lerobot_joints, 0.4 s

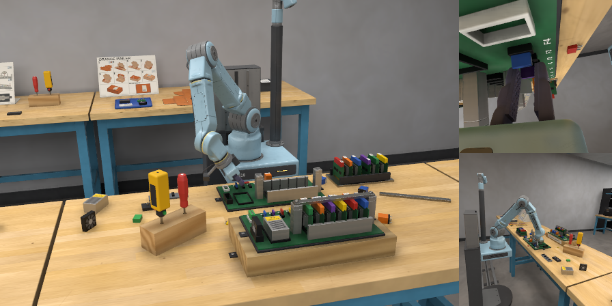R joints 53 38 26 122 9 50 -151, 417 -119 38, 0 58 -82, -100 2 1, 18. Torso joints 519. Base. Camera 1901 -507 686, -92 22 -33, 24 97 -2
{"j1.pos": 52.7, "j2.pos": 38.0, "j3.pos": 25.6, "j4.pos": 122.4, "j5.pos": 9.1, "j6.pos": 50.0, "j7.pos": -150.7, "grip.pos": 24, "t1.pos": 519.1, "forward.pos": 0.0, "left.pos": 0.0, "turn_left.pos": 0.0}

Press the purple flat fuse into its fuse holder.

{"j1.pos": 52.4, "j2.pos": 39.0, "j3.pos": 25.4, "j4.pos": 122.4, "j5.pos": 9.3, "j6.pos": 48.8, "j7.pos": -150.5, "grip.pos": 0, "t1.pos": 518.8, "forward.pos": 0.0, "left.pos": 0.0, "turn_left.pos": 0.0}
